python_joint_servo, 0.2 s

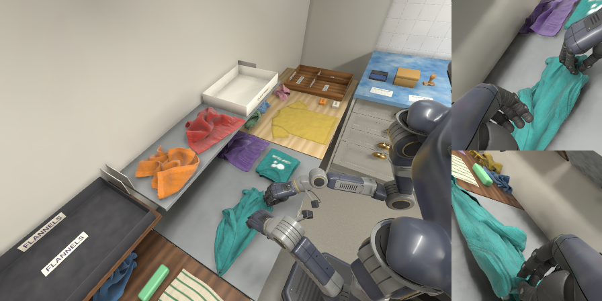R joints -18 -12 -1 105 24 -37 -31, 428 -23 78, 33 20 -92, 73 56 38, 0, tips 16 46 121, 22 59 125, 4 59 124, -13 55 122, -27 56 109. L joints 48 7 -48 129 22 -98 -19, 382 152 192, 0 0 -100, -87 49 0, 40, tips 15 -19 124, 21 -74 125, 4 -74 125, -13 -75 122, -28 -77 109. Torso joints 661. Base. Camera 250 497 978, 43 -56 -71, -84 -54 -8
right.servo_j([-0.309, -0.212, -0.018, 1.835, 0.414, -0.645, -0.540])
right.gripper.move(0.000)
right.move_thumb(0.016, 0.046, 0.121)
right.move_index(0.022, 0.059, 0.125)
right.move_middle(0.004, 0.059, 0.124)
right.move_ring(-0.013, 0.055, 0.122)
right.move_little(-0.027, 0.056, 0.109)
left.servo_j([0.844, 0.114, -0.831, 2.244, 0.385, -1.716, -0.332])
left.gripper.move(0.040)
left.move_thumb(0.015, -0.019, 0.124)
left.move_index(0.021, -0.074, 0.125)
left.move_middle(0.004, -0.074, 0.125)
left.move_ring(-0.013, -0.075, 0.122)
left.move_little(-0.028, -0.077, 0.109)
torso.move(0.661)
base.move(0.000, 0.000, 0.000)

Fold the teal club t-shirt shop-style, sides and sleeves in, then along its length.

right.servo_j([-0.317, -0.219, -0.002, 1.892, 0.411, -0.710, -0.585])
right.move_thumb(0.017, 0.056, 0.117)
right.move_index(0.020, 0.049, 0.122)
right.move_middle(0.004, 0.056, 0.123)
right.move_little(-0.027, 0.057, 0.109)
